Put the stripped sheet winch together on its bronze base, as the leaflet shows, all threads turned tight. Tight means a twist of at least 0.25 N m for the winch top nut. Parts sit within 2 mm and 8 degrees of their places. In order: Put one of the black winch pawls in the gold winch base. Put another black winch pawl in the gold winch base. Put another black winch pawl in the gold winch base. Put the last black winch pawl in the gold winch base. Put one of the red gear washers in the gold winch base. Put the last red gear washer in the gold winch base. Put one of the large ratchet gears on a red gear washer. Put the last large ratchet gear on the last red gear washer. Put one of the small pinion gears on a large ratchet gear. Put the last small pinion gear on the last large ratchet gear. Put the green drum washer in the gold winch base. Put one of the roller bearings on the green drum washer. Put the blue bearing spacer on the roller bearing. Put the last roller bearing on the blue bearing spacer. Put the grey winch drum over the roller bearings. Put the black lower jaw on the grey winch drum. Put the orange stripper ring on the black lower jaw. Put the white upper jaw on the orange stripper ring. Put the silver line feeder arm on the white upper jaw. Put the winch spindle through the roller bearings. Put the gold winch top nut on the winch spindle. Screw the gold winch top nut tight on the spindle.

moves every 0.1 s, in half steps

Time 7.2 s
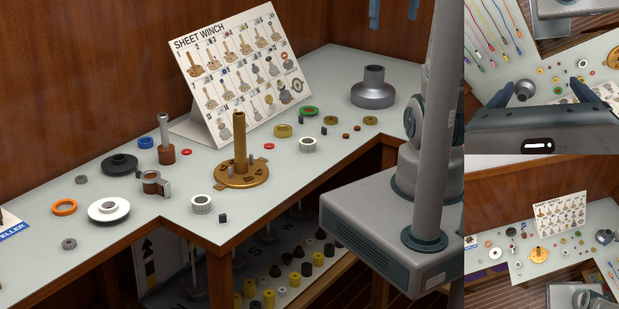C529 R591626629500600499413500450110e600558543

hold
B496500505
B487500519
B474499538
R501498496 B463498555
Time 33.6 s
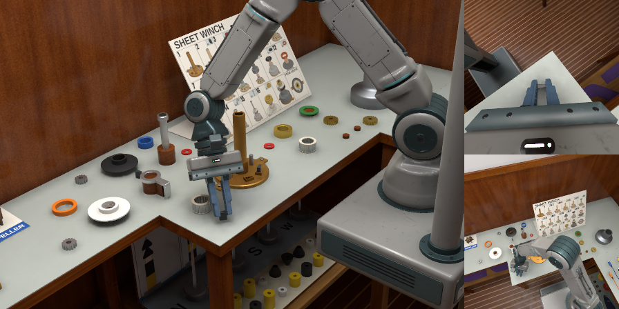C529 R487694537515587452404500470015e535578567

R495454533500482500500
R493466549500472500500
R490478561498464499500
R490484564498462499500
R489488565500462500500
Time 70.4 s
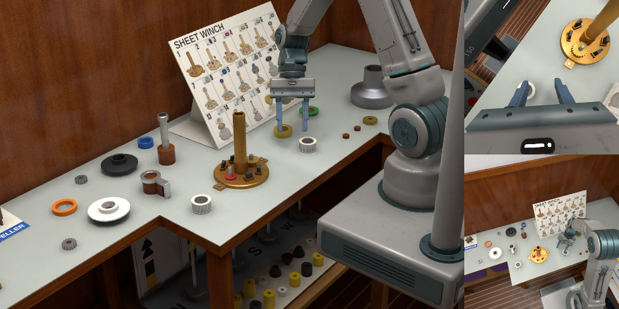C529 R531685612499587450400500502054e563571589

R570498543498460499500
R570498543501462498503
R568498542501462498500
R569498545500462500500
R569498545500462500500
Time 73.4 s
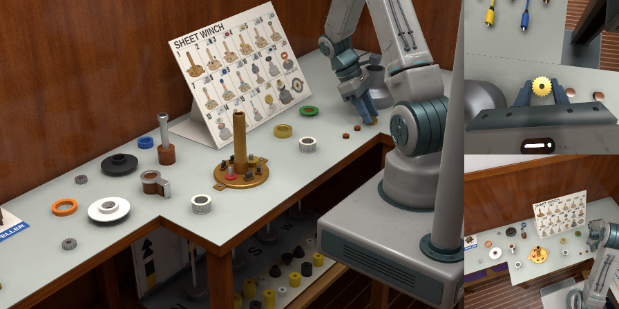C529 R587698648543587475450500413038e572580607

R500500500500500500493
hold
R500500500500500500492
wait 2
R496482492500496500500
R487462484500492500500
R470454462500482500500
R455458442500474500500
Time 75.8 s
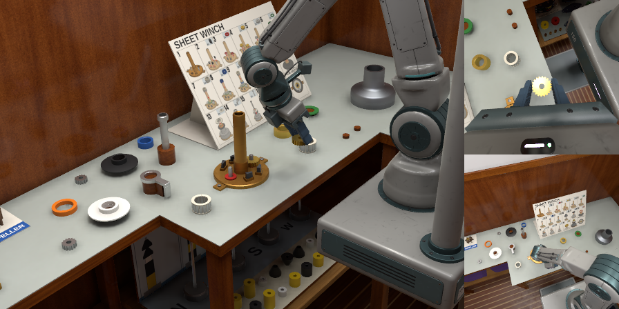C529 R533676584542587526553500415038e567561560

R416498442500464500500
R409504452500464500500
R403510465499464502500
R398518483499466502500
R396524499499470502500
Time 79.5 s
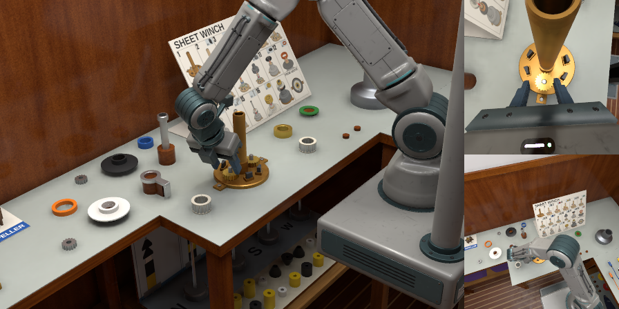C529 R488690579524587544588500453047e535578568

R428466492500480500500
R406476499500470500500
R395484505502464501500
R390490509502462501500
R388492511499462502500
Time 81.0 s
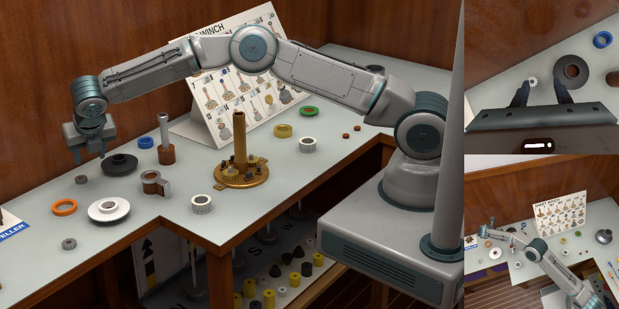C529 R405685586478587545589499545047e505616568

R447530507501482503500
R473530504
R490520500500496500500
hold
hold
hold
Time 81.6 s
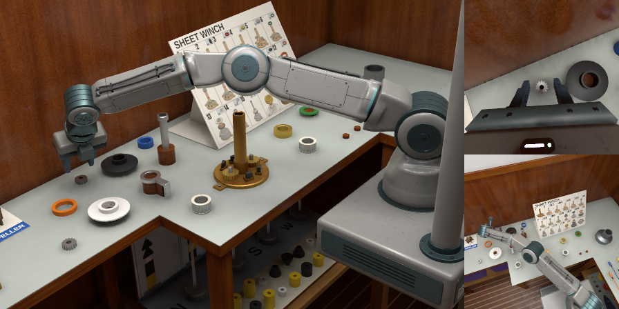C529 R399690587475587543586500550047e501626567

R500518500
R499536497
R498540496
R498528499
R500514500
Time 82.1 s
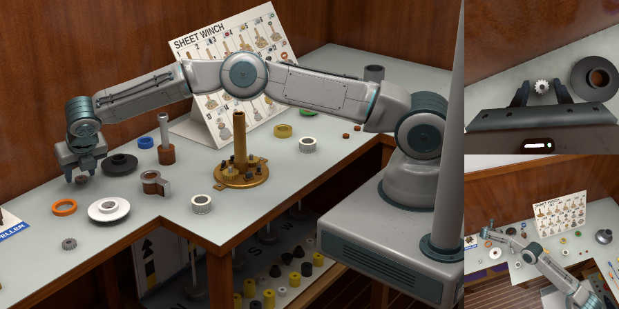C529 R399697586475587543586500550047e500630566

hold
hold
R502498501500500500476
hold
hold
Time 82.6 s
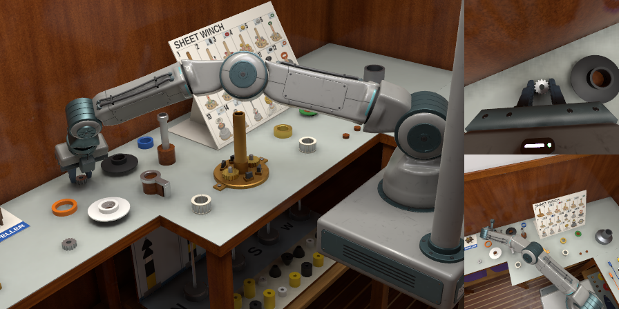C529 R399698586475587543586500550028e500630567

R500500500
hold
hold
R507480500500504500490
R518460498500510500500e512468508
R541454497500520500500
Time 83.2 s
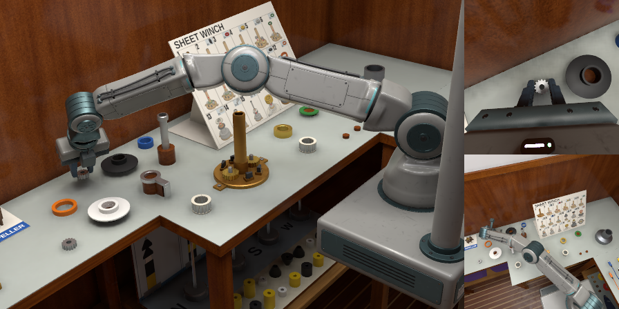C529 R402692586477587545589500546028e501626567

R559462495500530500500
R571472492500534500500
R576478491498536499500
R575484493498538499500
R575486493499538497500
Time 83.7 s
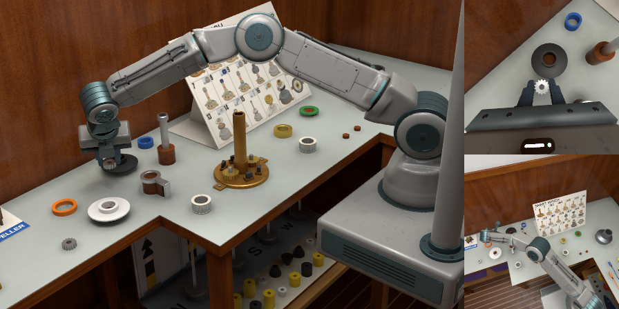C529 R421686584492587549599501515028e508610568

R575488493499538497500
R575488493498538499500
R575490493500538500500
R575490493501538498500
R575492493499538497500
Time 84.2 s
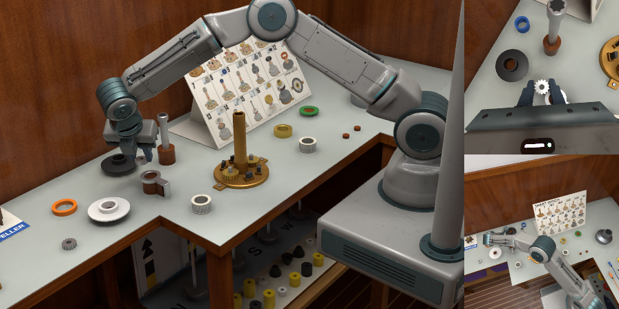C529 R441684583509586550598501481028e514599568

R575494493498538499500
R575494493498538499500
R575494493498538499500e525474510
R574496495498536499500
R574498495499536497500
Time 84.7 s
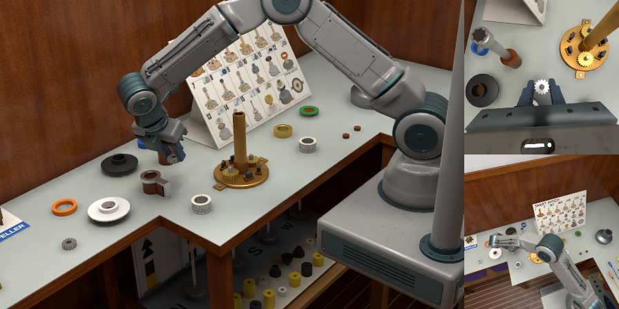C529 R461683581525587543586500449028e521591569

R575498493501538498500
R575500493500538500500
R575500496498538499500
R575500496498538499500
R574504498500536500500
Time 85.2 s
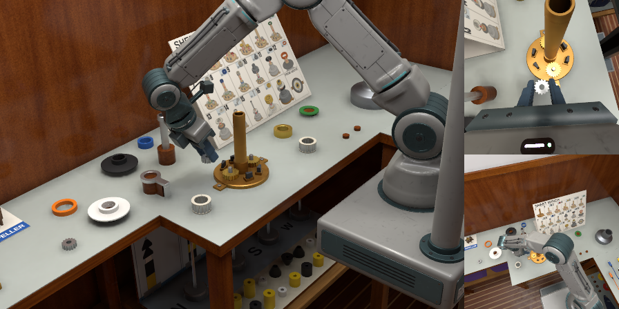C529 R481683579538587532563500423028e529583570

R573510499500534500500
R559516506499524497500
R538520509499514497500
R518514505
hold
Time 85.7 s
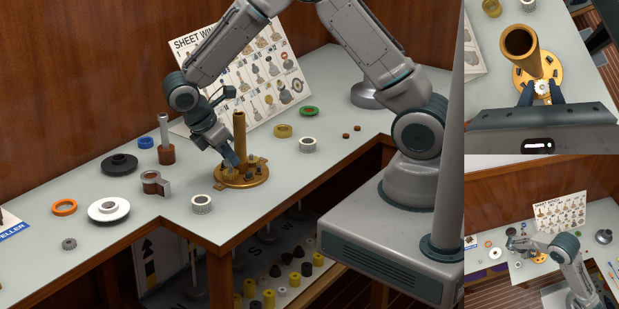C529 R492687581543586525550500414028e534580572

hold
hold
R500506500
R500512500
R500514500
R501514498
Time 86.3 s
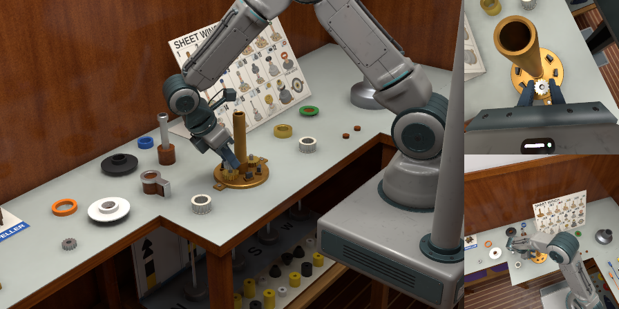C529 R492689581543586526551500414028e533581572

R501518498
R500520500
R502514501
hold
hold
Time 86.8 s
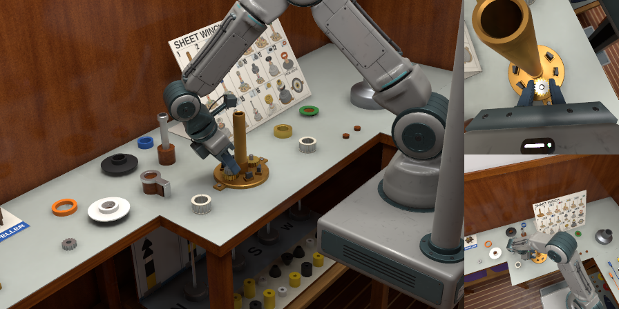C529 R492692580543586526551500414028e531582572

R502504501499502502510
R502504501499502502509
hold
hold
hold
hold
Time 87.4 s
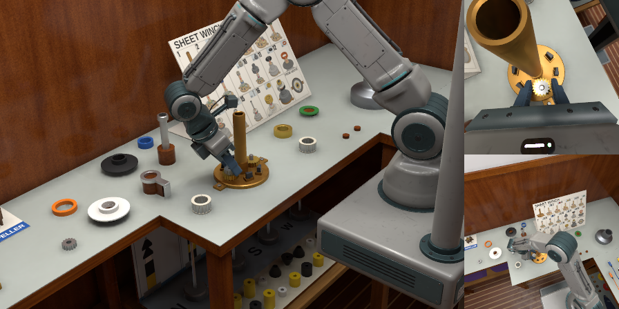C529 R492692581543587525550500413037e531582573

R486484493500502500500
R471468482500508500500
R457464471498522499500
R449472465498532499500
R445482463500536500500
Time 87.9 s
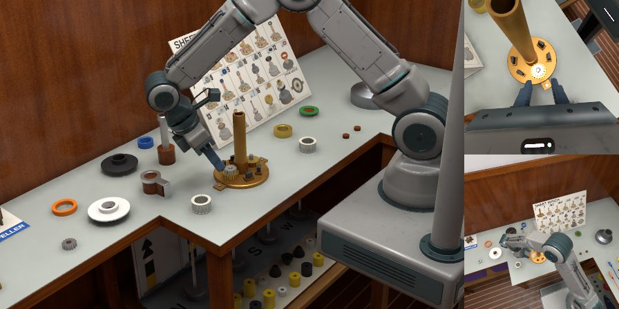C529 R484686575546587518537500407037e528585571

R450490463501538498500
R453494466501540498500
R452496467500540500500
R452496467499538502500
R454498468498538499503
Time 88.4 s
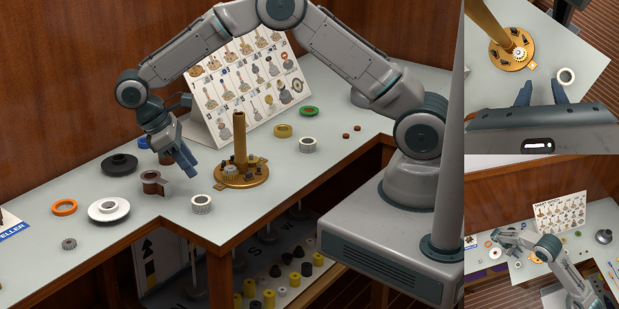C529 R469683565550587500499500400038e519593570

R454500468498538499500
R453500466500538500500
R455498467500538500500
R455498467500540500504
R454500468499540502500
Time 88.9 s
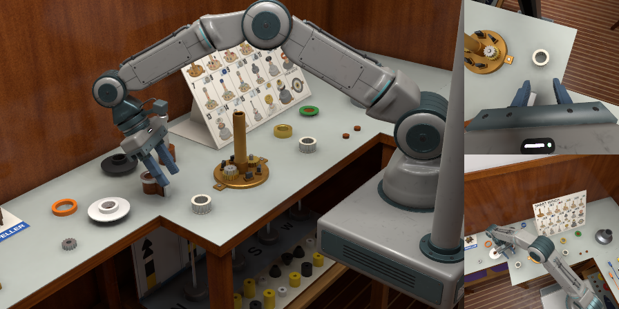C529 R457683556547587482464500407044e512602568

R454498468499538502500
R454500468500538500500
R455500467500538500503
R455500467500538500500
R454498468500538500500
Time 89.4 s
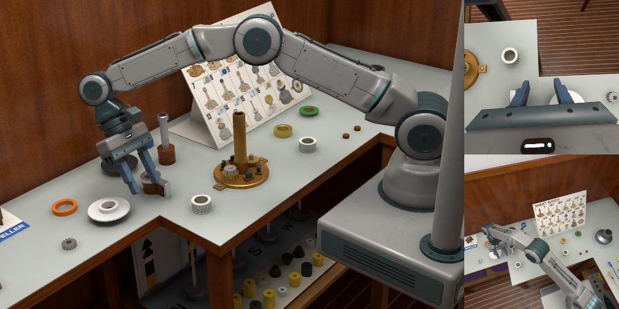C529 R446683548539587469437501423047e508610566

R454500468497538501500
R455500467497540501500
R455498467500540500500
R455498467500538500500
R454502468500538500500
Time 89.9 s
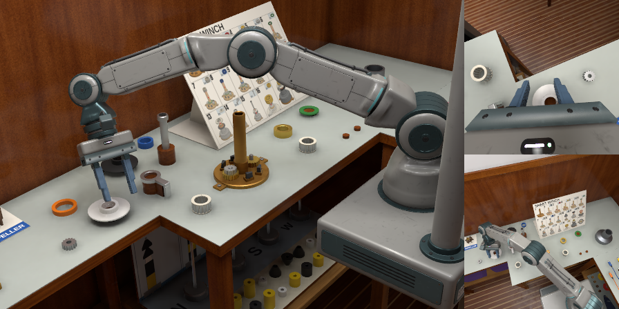C529 R432683538524587456412500453047e504615564

R454500468500538500500
R455500467499538502500
R455502467499538502500
R454502468500540500500
R452502467500540500500
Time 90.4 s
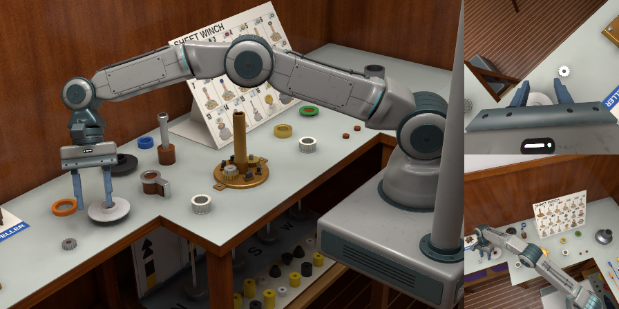C529 R420684529507587451401500487047e502618560

R454502468500538500500
R455504467499538502500
R454512468499538502500
R457518471500536500500
R469526479500528500500
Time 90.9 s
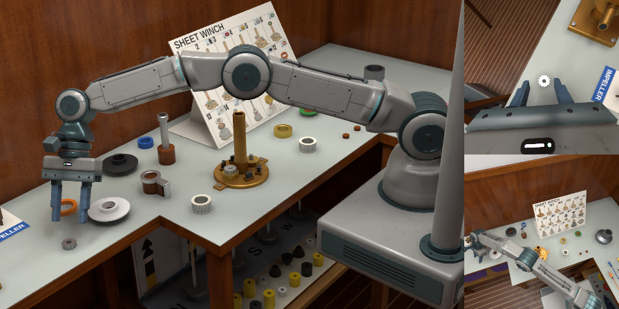C529 R408687521490587451402500521047e501622554

R480528486500516500500
R492520494500506500500
hold
R502500501
hold
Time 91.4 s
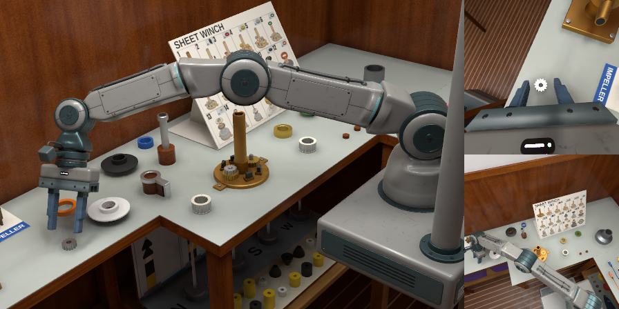C529 R406690520488587452403500525047e500624552

R500504500
R503518495
R506534492
R505538493
R503530499
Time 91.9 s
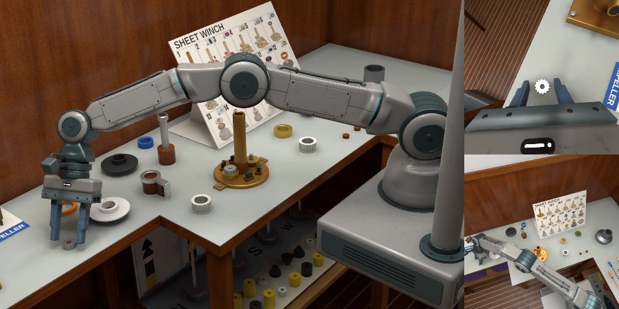C529 R407697519488587452403500525047e499625552

R502516501
hold
hold
R500498500500502500476
hold
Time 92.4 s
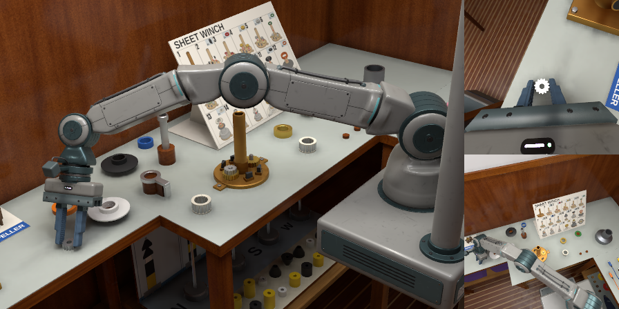C529 R407698519488587452403500525029e499626552

hold
R500500500500500500491
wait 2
R506480509
R514462519
R532452541
R550458561
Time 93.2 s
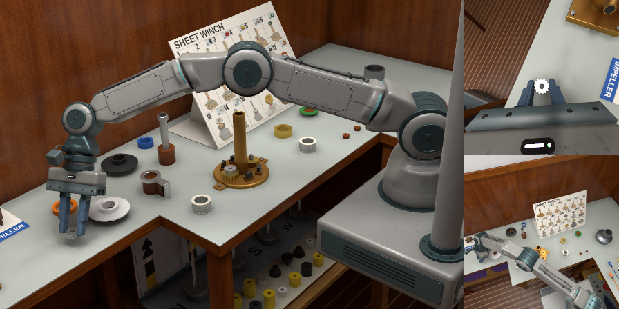C529 R410692523487587452403500526028e502618555

R563464577500502500500e547414559
R569472583
R571476587
R571478587500502500500
R571478585
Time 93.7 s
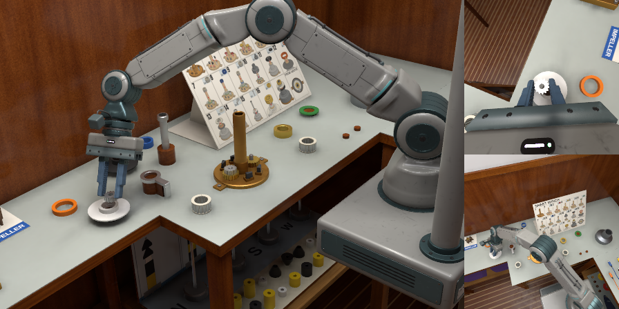C529 R428685545486586452404500528028e516597570

R571480585
R572482586501502498500
R574484587
R573484584500502500500
R573486584500502500500
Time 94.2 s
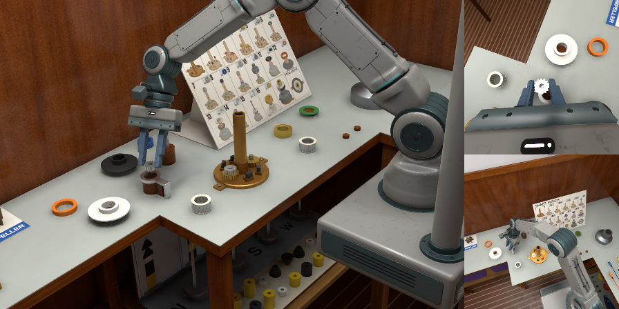C529 R448680568484586452405499530028e531586580

R576488584501504498500
R580490581501504498500
R582492578500504500500
R585496575498506499500
R591502565499508497500
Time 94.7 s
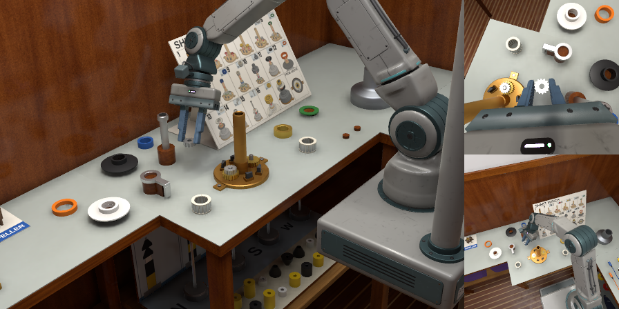C529 R469678589482586453406499534028e545578586

R596506554501510498500
R601510537500512500500
R603516519500514500500
R598522499501514498500
R583524484501514498500
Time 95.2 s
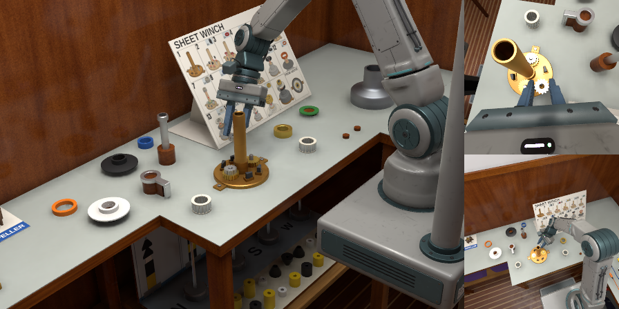C529 R495681597477586455411500545028e560570585

R553526478501510498500
R525526481500506500500
R508518488
hold
hold
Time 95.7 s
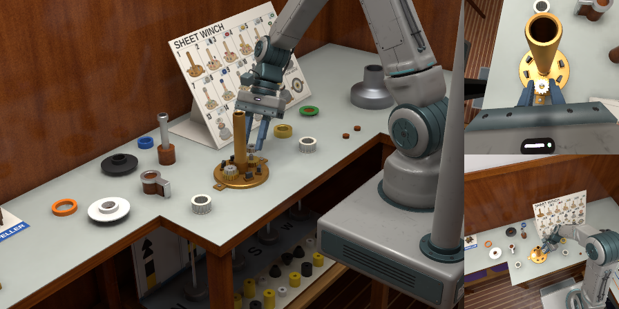C529 R503687593475587457413499549028e562569584

hold
R498504496
R499508494
R499510494
R499510497
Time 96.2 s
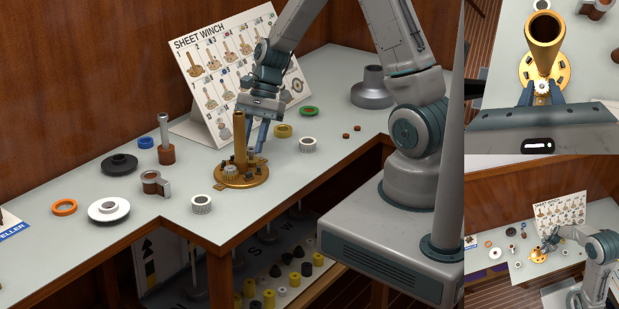C529 R502688592475587457413499549028e562569585

R499512497
R498514499
R500518500
R502520501
R500514500
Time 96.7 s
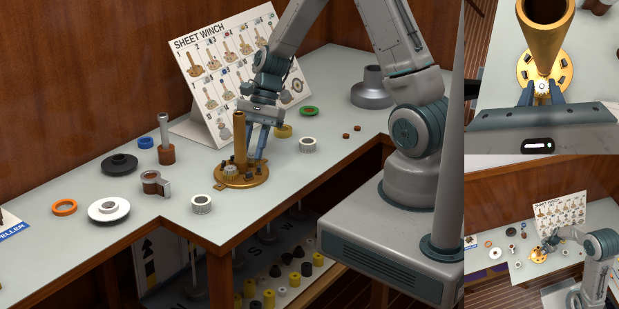C529 R502692592475586456413499549028e560571587

hold
hold
R500506500501500498510
R500506500501500498509
hold
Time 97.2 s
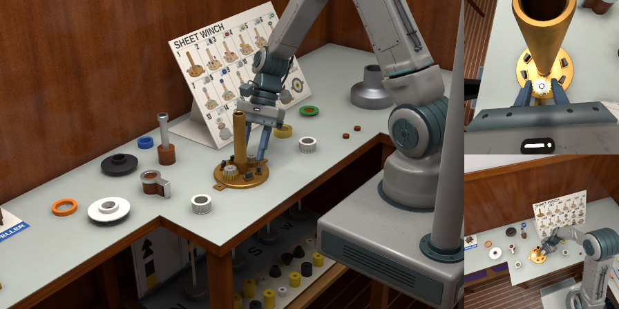C529 R502693592475587457413500549037e559572587

hold
hold
hold
R508484513
R517466528499502502500
R532460553499504502500
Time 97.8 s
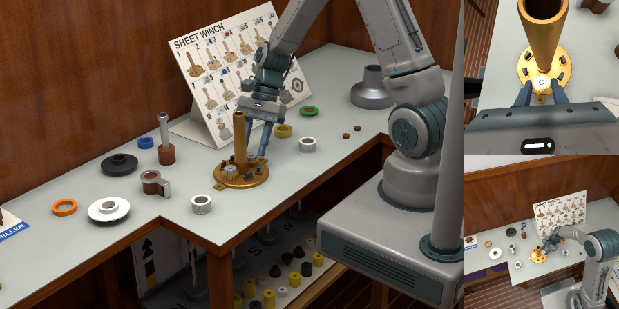C529 R503691593475587457413500549037e562570586

R543466575497506501507
R552478591497508501500
R557488597496510502516
R559494598496510502500
R558498600497510501514
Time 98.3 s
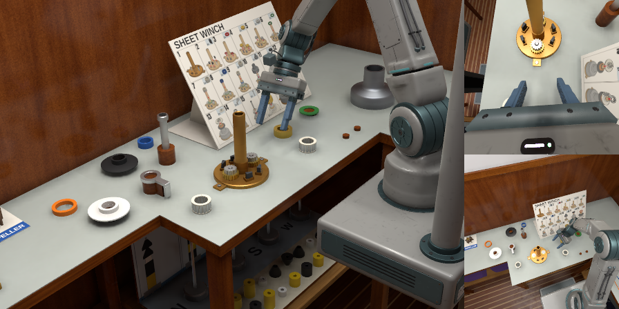C529 R518684618470585456417500556059e568571593

R558498600499510502500
R559500598498512503500
R559500598498512503500e527528552
R557502597497510501500e527532552
R557502597497510501500
